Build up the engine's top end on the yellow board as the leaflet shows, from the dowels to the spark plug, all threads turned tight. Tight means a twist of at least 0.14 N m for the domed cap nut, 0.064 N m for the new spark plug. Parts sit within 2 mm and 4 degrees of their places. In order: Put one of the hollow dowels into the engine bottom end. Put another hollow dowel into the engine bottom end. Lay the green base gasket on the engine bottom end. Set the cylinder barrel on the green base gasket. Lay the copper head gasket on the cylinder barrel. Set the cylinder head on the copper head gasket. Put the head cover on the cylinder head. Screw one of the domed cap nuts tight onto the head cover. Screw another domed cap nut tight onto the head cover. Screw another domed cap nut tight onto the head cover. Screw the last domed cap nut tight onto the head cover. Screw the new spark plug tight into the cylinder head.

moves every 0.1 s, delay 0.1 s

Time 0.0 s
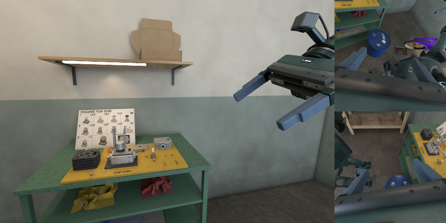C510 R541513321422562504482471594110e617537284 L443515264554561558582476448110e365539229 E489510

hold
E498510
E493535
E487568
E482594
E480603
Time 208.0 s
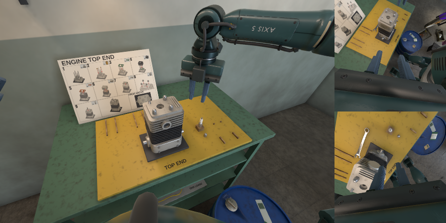C541 R524574346500600499594499465028e589520308 L439530292553574541561500421039e364532229 E493541

R528546509500462500500e517521495
R522548507500463500500
R516548505500465500500
R511546504500467500500
R507540502501472500500
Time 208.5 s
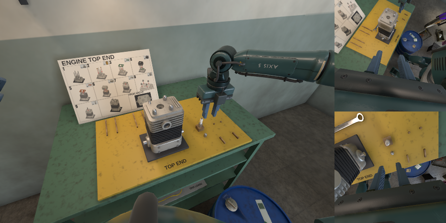C541 R538598351500600499595500531028e597532306 L439530292553574541561500421039e364532229 E493541

R503532501501478500500
R501522501500484500500
R500515500500489500500
R500508500
hold
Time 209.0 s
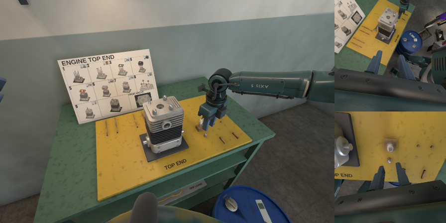C541 R540614351500600499576500565028e597540307 L439530292553574541561500421039e364532229 E493541

R500500500500500500500
hold
R500500500500501500497
R500502500500504500500
R500505500500509500500
R499508500500514500500
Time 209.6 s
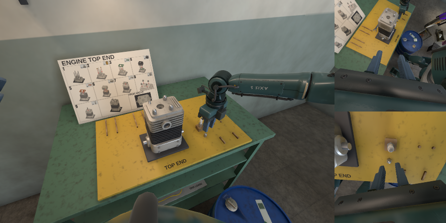C541 R540615351500600499578500563025e597540307 L439530292553574541561500421039e364532229 E493541

R499510500500517500500
R499510500500518500500e497501501
R499510499500516500500
R499511500500511500500
R500514500500506500500
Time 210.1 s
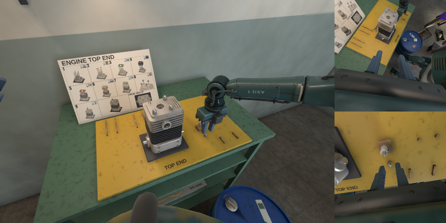C541 R540620351500600499592500538025e596541307 L439530292553574541561500421039e364532229 E493541

R500513500
R500511500500501500500
R500507500
hold
hold
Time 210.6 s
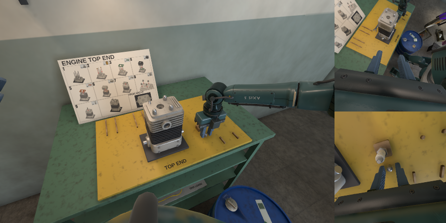C541 R540626351500600499594500533025e595544308 L439530292553574541561500421039e364532229 E493541

hold
R500500499
R500500499500500500482
hold
hold
hold
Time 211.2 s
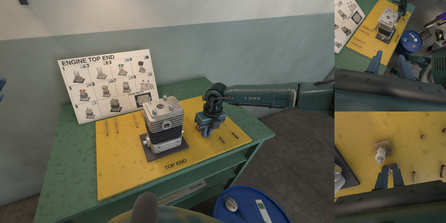C541 R540626351500600499594500533013e595544308 L439530292553574541561500421039e364532229 E493541

R500499500500499500500
R500492500500496500500
R499485500500492500500
R499480500500485500500
R499477500500478500500
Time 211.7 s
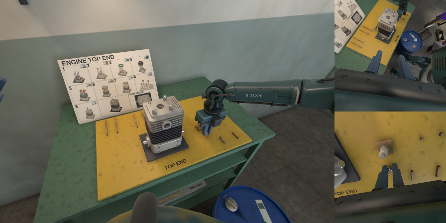C541 R539622351500600499591500541012e596543308 L439530292553574541561500421039e364532229 E493541

R498472500500471500500
R496467499500466500500
R493462499500460500500
R491458499499455500500e497480500
R487456499499451500500
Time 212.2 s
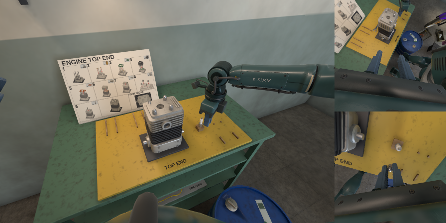C541 R537605351500600500551500586012e597537307 L439530292553574541561500421039e364532229 E493541

R484456499500450500500
R479458498500450501500
R476459498500450501500
R471462498500449500500
R467466498500449500500
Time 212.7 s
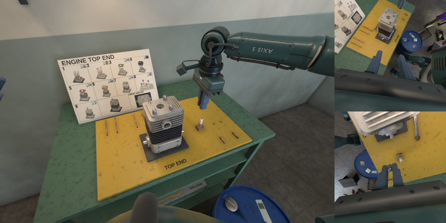C541 R527582350499600499464500593012e592528308 L439530292553574541561500421039e364532229 E493541

R463470497500449500500e469487511
R461475497500449500500e467488510
R458480497500449500500e463491510
R455485497500450500500
R456491496500452500500
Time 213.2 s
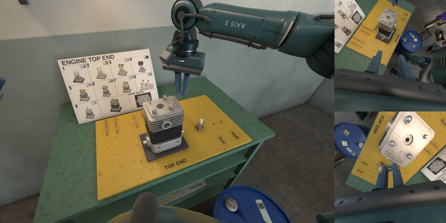C541 R507568348500600499404500527012e575521314 L439530292553574541561500421039e364531229 E493541

R458497497500455501500
R463502497500460501500
R469506498500465500500
R477509498500471500500
R484511499500477501500
